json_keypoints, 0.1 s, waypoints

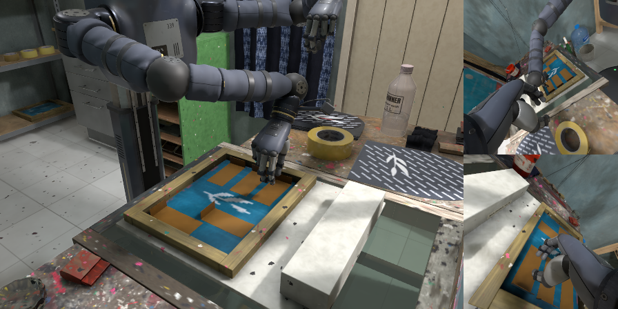R 551 -19 64, -1 0 -100, 15 -99 0, 28, tips 15 26 124, 23 69 125, 6 69 125, -10 39 63, -21 39 57. L 477 242 329, 0 0 -100, -13 99 0, 28, tips 15 -25 124, 24 -68 125, 6 -68 125, -10 -40 66, -21 -39 59. Base. Camera 999 -634 538, -61 63 -48, 72 69 -1
{"right": {"points": [551.3, -19.8, 184.3, 546.9, 4.1, 64.4, 554.1, -43.0, 64.2], "thumb": [15.0, 26.0, 124.0], "index": [23.3, 68.6, 124.8], "middle": [6.4, 68.8, 124.8], "ring": [-10.1, 39.5, 63.0], "little": [-21.4, 39.1, 57.1]}, "left": {"points": [477.5, 242.3, 448.6, 474.0, 265.9, 328.6, 480.4, 218.5, 328.6], "thumb": [15.0, -25.5, 124.2], "index": [23.6, -68.2, 125.5], "middle": [6.3, -68.5, 125.1], "ring": [-9.6, -40.0, 65.7], "little": [-20.9, -39.3, 59.4]}, "base": [0.0, 0.0, 0.000]}

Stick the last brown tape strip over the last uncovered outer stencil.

{"right": {"points": [552.0, -26.9, 147.8, 547.5, -3.4, 27.8, 555.0, -50.2, 27.7], "thumb": [15.0, 26.4, 124.2], "index": [23.7, 69.4, 124.9], "middle": [6.4, 69.3, 124.8], "ring": [-10.2, 40.0, 64.9], "little": [-21.4, 39.0, 59.6]}, "left": {"points": [476.7, 243.6, 449.0, 473.2, 267.3, 329.0, 479.6, 219.6, 329.0], "thumb": [15.1, -25.4, 124.2], "index": [23.6, -68.9, 125.3], "middle": [6.3, -68.6, 125.1], "ring": [-9.6, -40.1, 64.8], "little": [-20.7, -39.3, 59.5]}, "base": [0.0, 0.0, 0.001]}
